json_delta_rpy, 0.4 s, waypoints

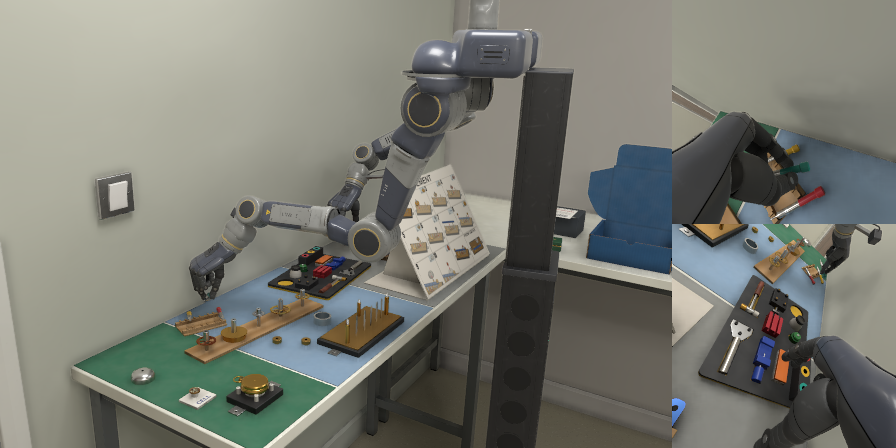R 426 -282 89, 0 0 -100, 29 96 0, 95, tips 15 -8 124, 24 102 125, 6 102 125, -10 40 66, -21 39 59. L 602 208 56, 4 -5 -100, -80 -60 0, 0, tips 15 -37 124, 17 -56 126, 6 -44 65, -9 -41 57, -21 -41 52. Base. Camera -159 1393 666, 33 -90 -30, -94 -35 2

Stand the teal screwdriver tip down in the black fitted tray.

{"right": {"position": {"x": -0.6, "y": -0.6, "z": -0.2}, "rotation": {"roll": -0.2, "pitch": 0.1, "yaw": 0.8}, "thumb": {"thumb_x": 0.0, "thumb_y": -0.1, "thumb_z": 0.2}, "index": {"index_x": -0.1, "index_y": -0.3, "index_z": 0.1}, "middle": {"middle_x": -0.1, "middle_y": -0.6, "middle_z": 0.0}, "ring": {"ring_x": -0.1, "ring_y": 0.7, "ring_z": -0.9}, "little": {"little_x": 0.3, "little_y": 0.0, "little_z": 0.1}}, "left": {"position": {"x": -23.5, "y": -51.5, "z": 20.0}, "rotation": {"roll": -3.3, "pitch": -2.9, "yaw": -14.7}, "thumb": {"thumb_x": 0.9, "thumb_y": -11.8, "thumb_z": -3.7}, "index": {"index_x": 1.5, "index_y": 11.0, "index_z": -4.0}, "middle": {"middle_x": 0.0, "middle_y": -1.0, "middle_z": -2.3}, "ring": {"ring_x": -0.5, "ring_y": -0.5, "ring_z": -0.4}, "little": {"little_x": 0.3, "little_y": -0.2, "little_z": -0.6}}, "base": {"forward": 0.0, "left": 0.5, "turn_left": 0.0}}
